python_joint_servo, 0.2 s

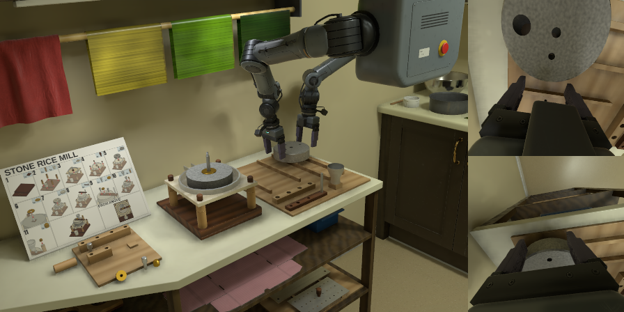R joints 77 12 -118 64 -51 5 53, 527 -83 68, -1 12 -99, -100 -5 0, 80. L joints 80 15 -124 69 -46 6 60, 522 105 68, 0 -12 -99, -100 -1 0, 80. Torso joints 720. Base. Camera -841 1229 776, 77 -51 -37, -57 -82 -6
right.servo_j([1.337, 0.209, -2.068, 1.123, -0.888, 0.090, 0.931])
right.gripper.move(0.080)
left.servo_j([1.389, 0.254, -2.164, 1.210, -0.808, 0.104, 1.040])
left.gripper.move(0.080)
torso.move(0.720)
base.move(0.000, 0.000, 0.000)

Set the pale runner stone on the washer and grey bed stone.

right.servo_j([1.315, 0.187, -2.071, 1.083, -0.876, 0.091, 0.921])
left.servo_j([1.365, 0.232, -2.165, 1.173, -0.798, 0.103, 1.032])
